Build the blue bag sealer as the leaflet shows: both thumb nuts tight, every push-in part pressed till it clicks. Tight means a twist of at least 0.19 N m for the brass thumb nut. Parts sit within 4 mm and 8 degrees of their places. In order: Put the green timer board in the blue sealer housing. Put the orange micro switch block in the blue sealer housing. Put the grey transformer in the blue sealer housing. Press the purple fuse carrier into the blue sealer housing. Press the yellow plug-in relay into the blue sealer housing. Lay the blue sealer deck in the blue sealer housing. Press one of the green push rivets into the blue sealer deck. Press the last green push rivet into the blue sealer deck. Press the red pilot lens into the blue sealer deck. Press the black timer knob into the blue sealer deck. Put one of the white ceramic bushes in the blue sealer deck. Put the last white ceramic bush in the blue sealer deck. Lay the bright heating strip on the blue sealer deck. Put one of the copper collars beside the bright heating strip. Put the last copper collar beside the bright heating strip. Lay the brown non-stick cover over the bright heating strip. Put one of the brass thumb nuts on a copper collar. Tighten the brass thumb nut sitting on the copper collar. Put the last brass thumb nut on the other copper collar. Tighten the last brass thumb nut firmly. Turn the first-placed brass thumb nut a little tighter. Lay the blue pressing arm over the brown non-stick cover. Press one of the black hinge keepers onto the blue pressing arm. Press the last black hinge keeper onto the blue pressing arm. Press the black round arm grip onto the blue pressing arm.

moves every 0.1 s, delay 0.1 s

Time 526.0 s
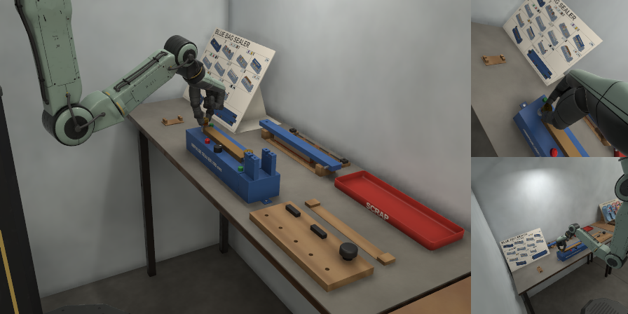C525 R479640612499600500563500577006t518539648i521575650m508553579r487549571e402613534

R501499500500531500500m500501498r500501498
R500499500500530500500
R500499500500522500500t506527490m500501499r500502499
R501499500500510500500
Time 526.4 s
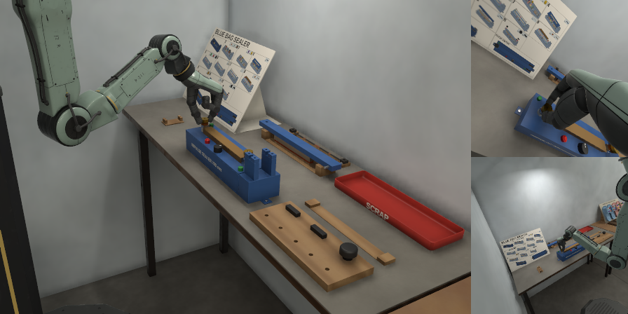C525 R479640612500600501592500540006t518539648i521574650m508554576r487550568e401613534

hold
hold
R501499500500514500500
R500499500500530500500i504475491
